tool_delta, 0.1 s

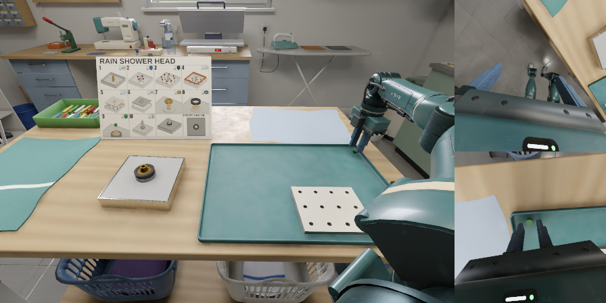R 434 404 592, -1 100 0, 14 0 -99, 26. L -457 187 146, 0 100 0, 82 0 57, 110. Base. Head -35 36. Camera 440, 0 59 81, 100 0 0

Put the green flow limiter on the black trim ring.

R503499512500500502500 L500500500 B500500500
